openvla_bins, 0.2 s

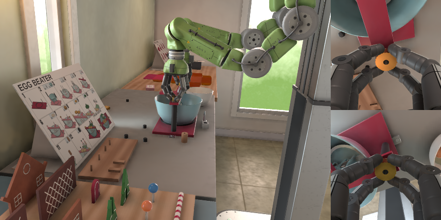R 81 -132 1375, -3 95 30, 53 -24 81, 6, tips 19 -12 145, 18 10 145, -18 9 145, -18 -10 145. L 38 -52 1120, -3 95 30, 91 15 -38, 4, tips 19 10 145, 18 -10 145, -18 -10 146, -18 11 146. Base. Camera 1269, 3 -95 -31

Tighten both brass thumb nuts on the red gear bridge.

128 127 128 127 213 156 0 128 131 127 128 125 127 128 125 126 128 132 126 128 128 128 125 213 156 0 128 127 129 128 129 128 128 128 128 128 127 127 128 128 128
